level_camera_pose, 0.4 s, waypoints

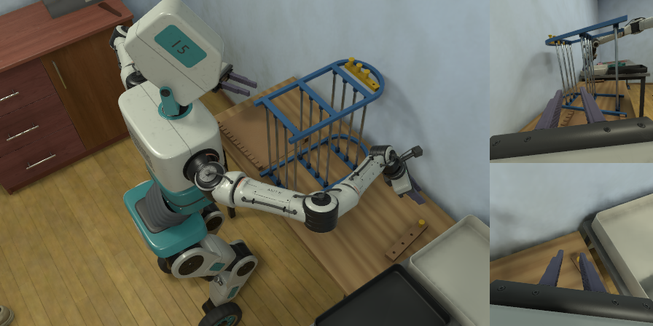R 458 1313 895, 57 82 2, 3 0 -100, 36. L -75 1266 1384, 85 0 -53, -53 0 -85, 40. Base. Camera 2189, -6 78 63, 100 8 0
R614828474557582502503500400036 L481816596585500447447500415040 B500500500

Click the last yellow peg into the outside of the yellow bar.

R620846465557582497496500400036
